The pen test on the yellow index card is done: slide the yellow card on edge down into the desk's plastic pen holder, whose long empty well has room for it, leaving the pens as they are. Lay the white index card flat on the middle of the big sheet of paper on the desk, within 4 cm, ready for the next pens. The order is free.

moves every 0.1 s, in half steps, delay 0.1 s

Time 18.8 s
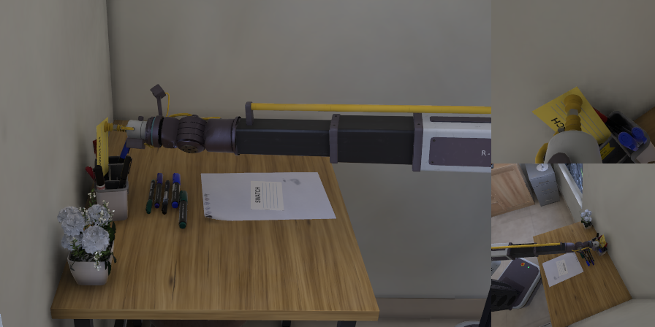C529 R429654557401500511509549587000e502650547

hold
hold
R499514490510500499500
R497528482520500499500
R497538478524500498500
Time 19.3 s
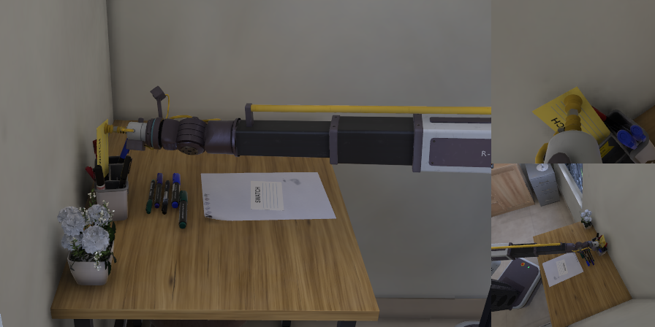C529 R429656556401500511510545589000e501653546

R497542482520500497500
R498544488512500498500
R499546494
R500544498
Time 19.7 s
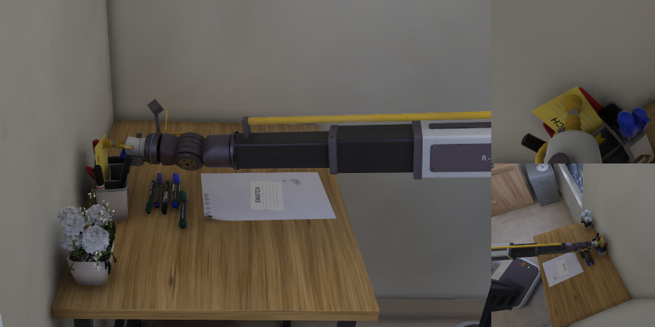C529 R429663553401500511510535593000e501658544

R500534498500500500530
R500522500
hold
hold
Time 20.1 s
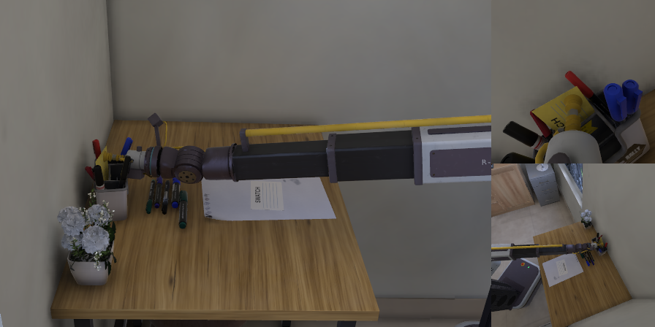C529 R429670553401500511510534593040e501665543

hold
hold
R528496496
R558490493
R586472491
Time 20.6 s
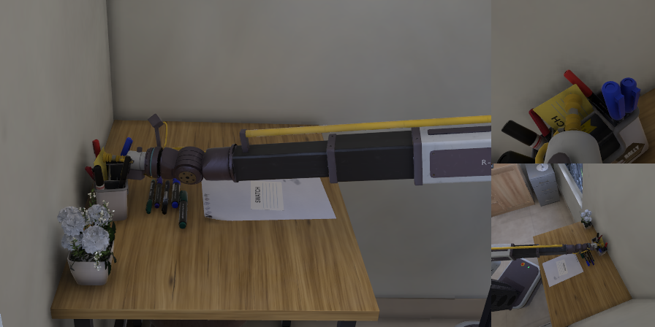C529 R430670553401500511510534593040e502665543

R592454490
R584436492
R566426494
R544428497
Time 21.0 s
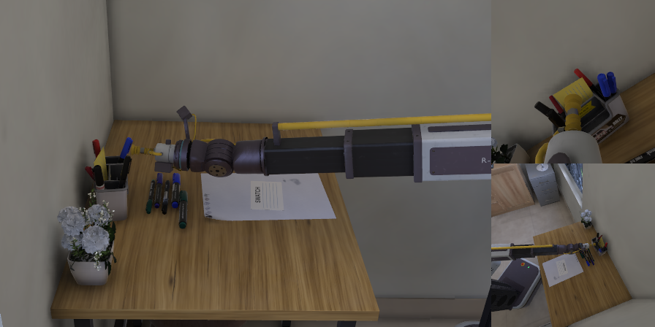C529 R447662551401500511510534593040e519657541

R530440498
R514464498
R506486499
hold
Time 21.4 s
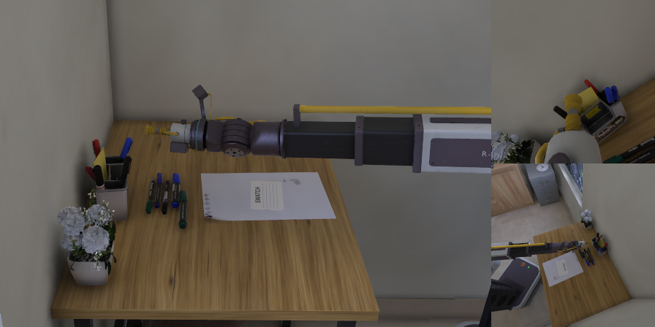C529 R454650550401500511510534593040e526647540

hold
hold
hold
hold
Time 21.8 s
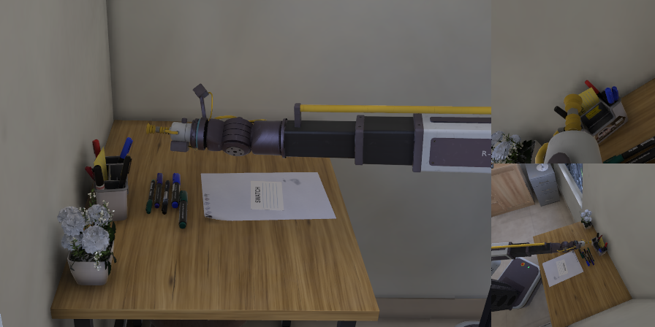C529 R454650550401500511510534593040e526647541

hold
hold
hold
hold
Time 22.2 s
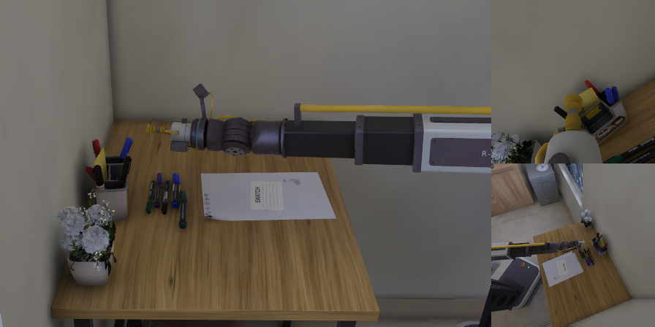C529 R454650550401500511510534593040e526647541

done
